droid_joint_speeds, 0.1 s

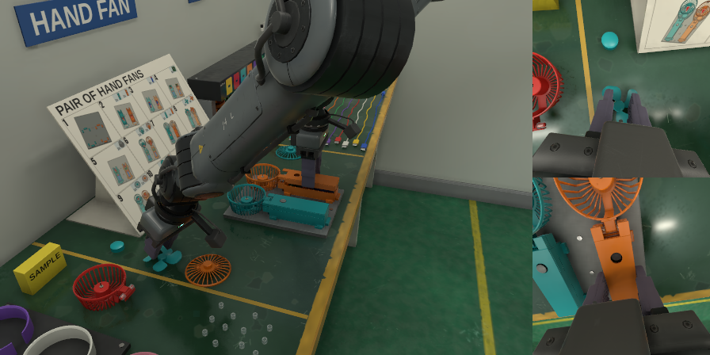R joints -23 15 -52 90 22 -63 34, 111 -62 54, 0 0 -100, -1 -100 0, 40. L joints -14 29 -34 79 -1 -23 28, 329 236 32, 48 -15 -87, -30 -95 0, 24. Torso joints 718. Base. Camera -68 736 524, 29 -81 -50, -94 -33 -2

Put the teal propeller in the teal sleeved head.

[0.00, -0.02, 0.03, -0.06, -0.04, 0.05, 0.01, 0.67, 0.04, -0.05, -0.02, -0.13, 0.00, 0.08, -0.02, 0.93, 0.000, 0.000, 0.000, 0.00]
